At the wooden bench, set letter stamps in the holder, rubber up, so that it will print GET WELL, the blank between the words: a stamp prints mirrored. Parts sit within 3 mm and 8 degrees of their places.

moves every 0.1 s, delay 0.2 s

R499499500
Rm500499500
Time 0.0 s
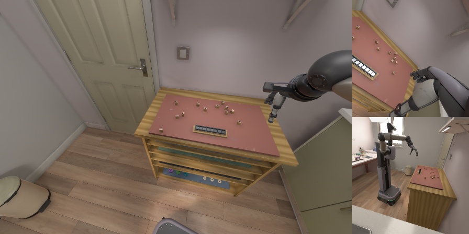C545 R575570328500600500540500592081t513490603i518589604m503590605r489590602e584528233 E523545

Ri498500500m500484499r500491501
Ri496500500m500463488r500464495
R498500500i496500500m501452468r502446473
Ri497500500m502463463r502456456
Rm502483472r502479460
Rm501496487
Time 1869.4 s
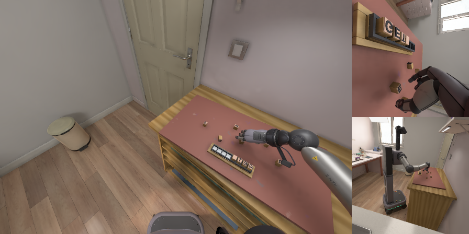C548 R575622328511584552402500521032t512509604i513570605m505537560r492534554e604588230 E500548

R499497504474500505500
R499498504475500505500
R500498503476500505500
R500499503481500504500
R499499502486500503500
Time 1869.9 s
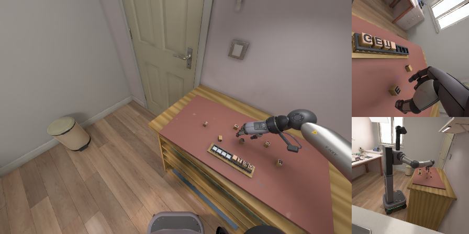C548 R575620328504598520402500521033t512508604i513570605m505537562r492534555e605575244 E500548

R499499501492500501500
R499499500
hold
hold
R493494500503500499500t501504500i500496500
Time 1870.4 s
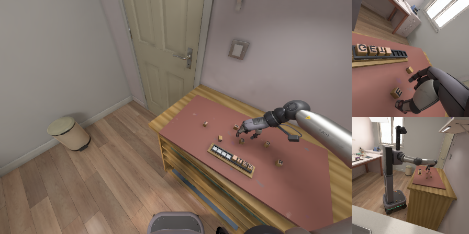C548 R575620328500600500402500521033t512508604i513570605m505537562r492534555e603568253 E500548

R485489499506500499500t501505500i500495500r500500499
R475486499511500498500t501503500i500497500r499500500
R468489498515500497500t500504500i500496500r500500499
R462496498518500496500t500500501i499500500r500500501
R459503498520500496500
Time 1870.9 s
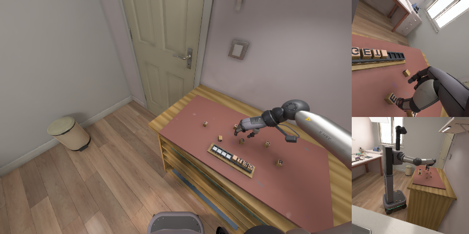C548 R570617328502600508402500521027t513512604i513566605m505537562r491534555e604569251 E500548

R458509498520500496500t500499500i500501500
R460513498519499497500
R466513498516499498500
R474510498512499499500
R484506499507500499500
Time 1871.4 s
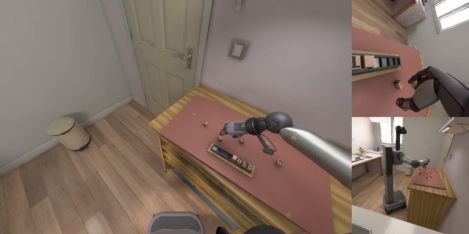C548 R554619329508593535402501521027t513512604i513566605m505537562r492534556e605574245 E500548

hold
R497501500501500500500
hold
hold
hold
R500506501500499500500t500509500i500492500
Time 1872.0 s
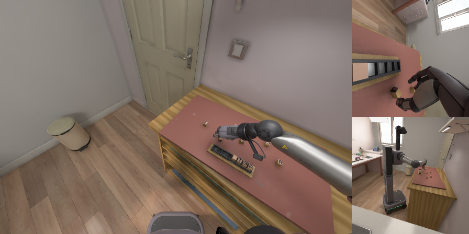C548 R549621329509590543402500520027t513512604i513566605m505537562r492534556e605575244 E500548

R501513503t500512500i500488500
R501518505500498499500t500512500i500488500
R501518505t500501500i500498500r500500499
R501515504500498500500t500505499i501494499m500500498r500500498
R501511503t500503500i500497500m500500501r500500499
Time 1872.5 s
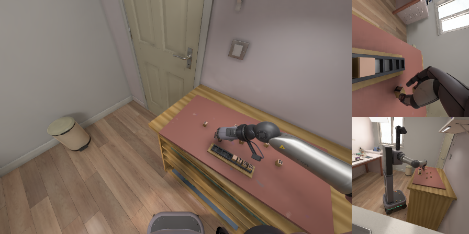C548 R550626330508590543402500519010t513523604i513555605m505537562r492534556e605575245 E500548

R500506502m500500501
Rt500498500i500501500m500500501r500500501
R499501500t500503499i500496499m500500499r500501500
Rt501505498i501494498m500500497r500500498
Rt501507499i501493499
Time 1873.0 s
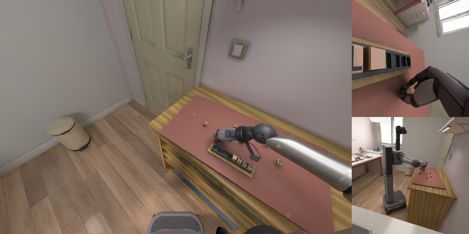C548 R550629331507590543402500517008t513524604i513553605m505537562r492534555e605574247 E500548

Rm500500497r500500498
Rm500500497r500500498
Rt500507498i501494498r500500498
R499497500t500505498i501495498m500500497r500500498
R499493500t500504499i500496499r500501498
R499486500
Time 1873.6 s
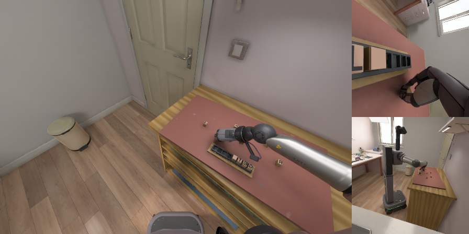C548 R550629331507590543402500517005t513526604i513551605m506537558r492534552e605574247 E500548

R499480500t501506499i501494498
R499475501498502500500r500501499
R500473502493506501500
R501477505486512503500t500505499i500496499
R502482508479519506500t500507498i500494498
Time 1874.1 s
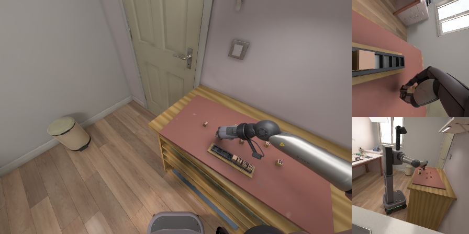C548 R550624331507590542402500518005t513526604i513550605m506537556r492535550e605574247 E500548

R504488510474525509500m500500499
R506493512470530513500
R507497512468533518500t501506499i501494499
R509499512467535523500e494495517
R510502512469535527500e497504511
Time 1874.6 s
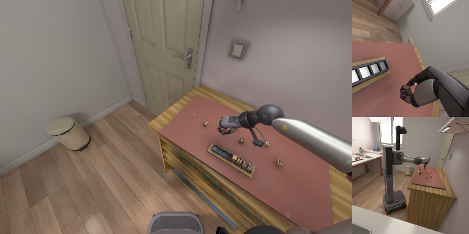C548 R552617333505599512410499544005t512526604i513551605m506537555r492536549e603566254 E500548

R510506511472535529500t501505499i501495499
R510511510477533529500t500504499i500496499m500500501
R509515508481531528500t500503499i500497499m500500502r500499501
R508516506486526525500t500502499m500500503r500499502
R506515504491520520500i500498499r500499503
